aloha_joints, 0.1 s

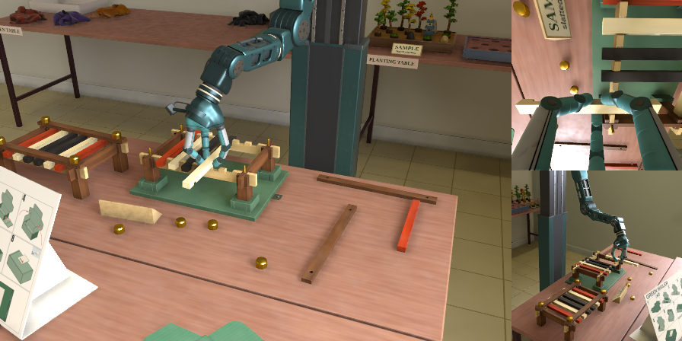R joints 15 17 74 -12 -52 -161, 522 -139 891, 0 0 -100, -87 50 0, 20, tips 0 -16 150, 14 8 150, -20 11 153. Torso joints 835. Base. Camera 1533 393 1466, -82 -33 -47, -37 93 0
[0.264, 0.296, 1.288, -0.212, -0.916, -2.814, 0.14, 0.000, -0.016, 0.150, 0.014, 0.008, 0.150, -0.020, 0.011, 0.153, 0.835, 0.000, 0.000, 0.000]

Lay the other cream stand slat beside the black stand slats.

[0.263, 0.303, 1.275, -0.214, -0.911, -2.812, 0.04, 0.000, -0.012, 0.148, 0.008, 0.005, 0.147, -0.007, 0.003, 0.146, 0.835, -0.053, 0.000, 0.002]
